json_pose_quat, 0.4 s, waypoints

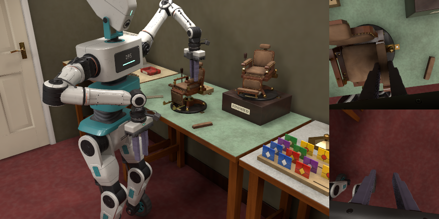R 406 -303 53, 0 0 -100, -8 -100 0, 40. L 350 331 196, 0 0 -100, 92 -40 0, 19. Base. Camera 1087 -1219 753, -48 78 -40, 86 51 -4
{"right": {"position": [0.406, -0.303, 0.053], "rotation": [0.001, -0.999, 0.038, 0.002], "gripper": 0.040}, "left": {"position": [0.350, 0.331, 0.196], "rotation": [0.001, 0.836, 0.548, 0.000], "gripper": 0.019}, "base": [0.000, 0.000, 0.000]}

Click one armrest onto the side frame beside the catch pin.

{"left": {"position": [0.350, 0.331, 0.187], "gripper": 0.000}}
